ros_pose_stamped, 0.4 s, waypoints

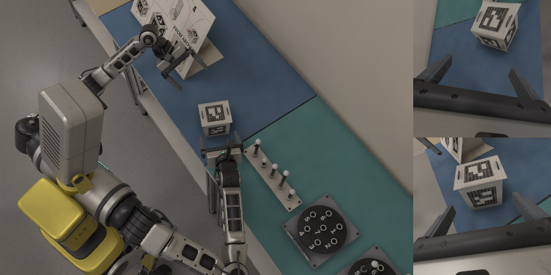R 459 -179 930, 61 66 -44, 73 -68 0, 110. L 563 23 996, 14 -71 -69, -76 37 -54, 110. Camera -45 -550 2265, 32 27 -91, 62 -79 -2
right_pose: {position: {x: 0.4592, y: -0.1788, z: 0.9302}, orientation: {x: -0.776, y: -0.340, z: -0.487, w: 0.211}}
right_gripper: {position: 0.1100}
left_pose: {position: {x: 0.5626, y: 0.0230, z: 0.9958}, orientation: {x: 0.412, y: -0.822, z: 0.380, w: 0.105}}
left_gripper: {position: 0.1100}

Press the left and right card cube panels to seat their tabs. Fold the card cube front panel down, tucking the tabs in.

right_pose: {position: {x: 0.4564, y: -0.1821, z: 0.9348}, orientation: {x: -0.776, y: -0.341, z: -0.487, w: 0.212}}
left_pose: {position: {x: 0.5632, y: 0.0244, z: 0.9983}, orientation: {x: 0.412, y: -0.822, z: 0.380, w: 0.105}}
